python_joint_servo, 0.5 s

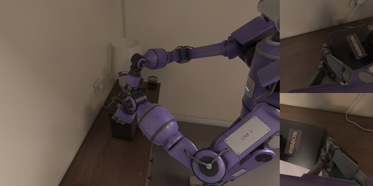R joints 66 38 -44 81 -121 83 47, 663 -72 199, 26 16 -95, 0 -99 -17, 0. L joints 51 43 -31 93 -129 72 35, 665 125 198, 47 -27 -84, -16 -96 22, 0. Torso joints 536. Camera 441 690 832, 15 -78 -61, -98 -18 -1
right.servo_j([1.155, 0.657, -0.764, 1.412, -2.116, 1.440, 0.815])
right.gripper.move(0.000)
left.servo_j([0.889, 0.746, -0.549, 1.625, -2.254, 1.254, 0.609])
left.gripper.move(0.000)
torso.move(0.536)

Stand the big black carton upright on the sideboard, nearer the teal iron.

right.servo_j([1.167, 0.638, -0.772, 1.398, -2.123, 1.440, 0.824])
left.servo_j([0.904, 0.721, -0.565, 1.625, -2.276, 1.263, 0.634])
